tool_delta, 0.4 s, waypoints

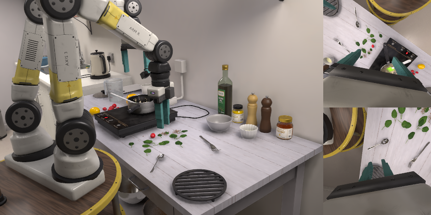R -18 387 976, 0 100 0, 50 0 87, 32. L -125 239 1252, 0 100 0, -80 0 60, 110. Camera 577, -2 32 95, 100 6 0

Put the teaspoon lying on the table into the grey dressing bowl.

R531509554500500562500 L500500500500500500500
